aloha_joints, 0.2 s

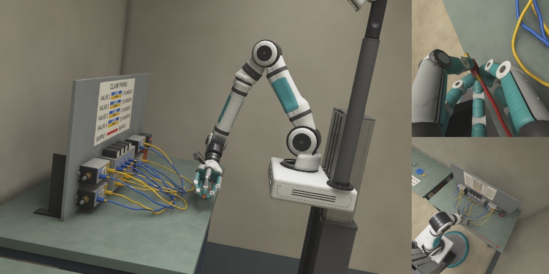R joints 14 27 137 64 53 19, 393 105 57, 0 74 -67, 0 -67 -74, 13, tips 0 -28 145, 12 -6 146, 7 3 145, -7 4 145, -12 -5 146. Torso joints 702. Base. Camera 285 1620 565, 9 -98 -19, -98 -12 15
[0.242, 0.473, 2.395, 1.116, 0.929, 0.328, 0.08, 0.000, -0.028, 0.145, 0.012, -0.006, 0.146, 0.007, 0.003, 0.145, -0.007, 0.004, 0.145, -0.012, -0.005, 0.146, 0.702, 0.000, 0.000, 0.000]

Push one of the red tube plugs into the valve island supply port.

[0.249, 0.407, 2.419, 1.122, 0.927, 0.334, 0.18, 0.000, 0.001, 0.127, -0.028, 0.009, 0.107, -0.020, -0.028, 0.104, 0.020, -0.027, 0.104, 0.027, 0.009, 0.106, 0.702, 0.000, 0.000, 0.000]
